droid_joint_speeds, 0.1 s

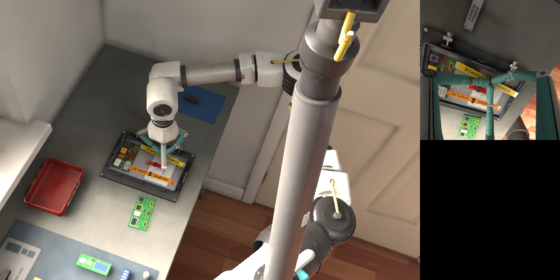R joints 112 40 -108 97 -83 81 29, 554 -131 784, -3 -4 -100, -90 -44 4, 5, tips 0 -8 166, 8 5 168, -8 5 168. Torso joints 207. Camera -29 344 2037, 37 -42 -83, -62 -77 11

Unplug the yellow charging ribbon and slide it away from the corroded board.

[-0.01, 0.14, 0.01, 0.19, -0.05, -0.04, -0.23, 1.00, 0.000, 0.000, 0.000, 0.000, 0.000, 0.000, 0.000, 0.000, 0.000, 0.000]
